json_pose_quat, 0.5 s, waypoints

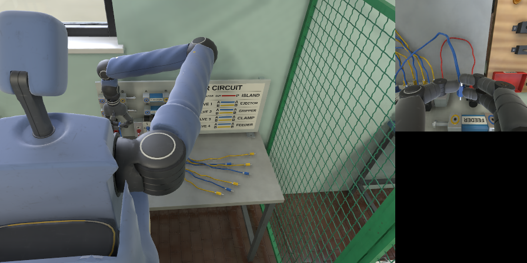R 754 -24 244, 12 -1 -99, 7 100 0, 2, tips 0 -15 159, 15 6 161, -15 14 162. Base. Camera -428 -253 1289, 73 -11 -68, -11 -99 5
{"arm": {"position": [0.754, -0.024, 0.244], "rotation": [0.062, 0.034, 0.997, -0.004], "gripper": 0.002, "thumb": [0.000, -0.015, 0.159], "index": [0.015, 0.006, 0.161], "middle": [-0.015, 0.014, 0.162]}, "base": [0.000, 0.000, 0.000]}

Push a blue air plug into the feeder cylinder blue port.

{"arm": {"position": [0.771, 0.063, 0.239], "rotation": [0.065, -0.020, 0.998, -0.002], "gripper": 0.000, "thumb": [0.000, 0.000, 0.150], "index": [0.015, -0.006, 0.153], "middle": [-0.015, 0.000, 0.154]}, "base": [0.000, 0.000, -0.001]}
